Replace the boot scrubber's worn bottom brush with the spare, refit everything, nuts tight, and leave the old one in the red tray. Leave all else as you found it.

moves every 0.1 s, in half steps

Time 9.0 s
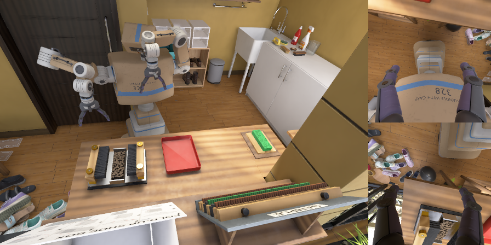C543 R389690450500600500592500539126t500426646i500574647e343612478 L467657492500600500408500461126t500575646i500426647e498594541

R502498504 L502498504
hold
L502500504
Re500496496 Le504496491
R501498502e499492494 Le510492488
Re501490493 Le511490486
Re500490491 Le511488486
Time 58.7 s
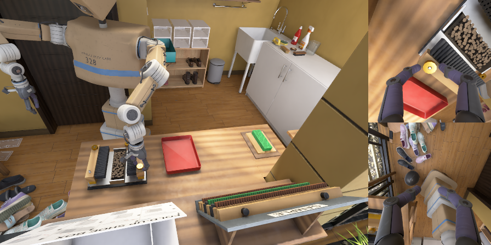C543 R313674451500600500470500595035t500474646i500526647e278583485 L464691381500600500418500557037t500527646i500474646e479596430

hold
Lt500495500i500505500
hold
Lt500495500i500505500
Lt500495500i500505500
Lt500501500i500505500
Lt500490497i500515495
Lt500479491i500530486
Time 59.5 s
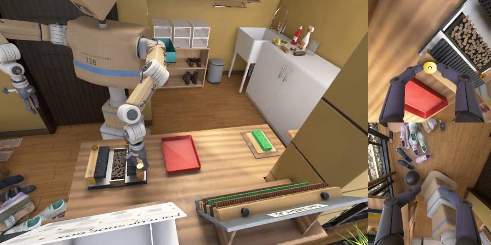C543 R313674451500600500470500595035t500474646i500526647e278583485 L464691381500600500418500557025t500522646i500480647e479596430

Lt500470485i500540476
L503496505500494500500
L503496505500484500500t500471486i500540477
L504496507500466500500
L504496509500448500500i500540477
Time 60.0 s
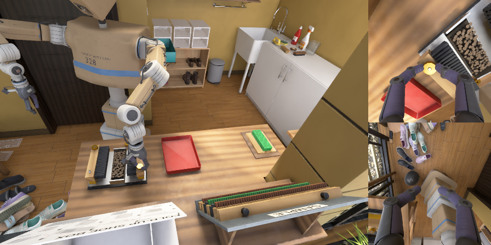C543 R313674451500600500470500596035t500474646i500526647e277583485 L463692381500600500409500542021t500519645i500481646e479596430

L504496509500424500500
L504496509500398500500
L503496510500384500500
L502496508500376500500
L500496509500378500500
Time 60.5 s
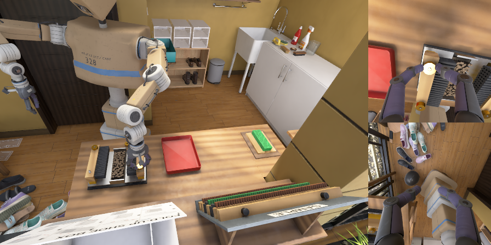C543 R314674451500600500470500595035t500474646i500526647e277583485 L464692381500600499414500450021t500519645i500481646e480600430

L498496510500376500500
L498496510501376502500
L497496508501376502500e487510500
L496496506500378500500e484500499
L495496507500378500500e487500497
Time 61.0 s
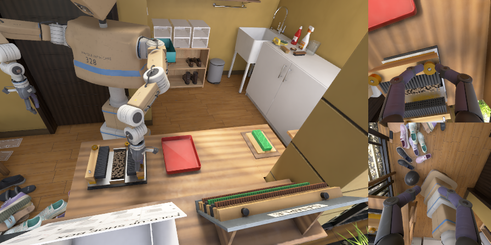C543 R314674451500600500470500595035t500474646i500526647e278583485 L465691382501600500509500400021t500519645i500481646e480603430

L494496505500378500500e486502498
L495496503500378500500e483502497
L495494503498378501500
L496494500498376501500e488504499
L496496500498378501500e488498499
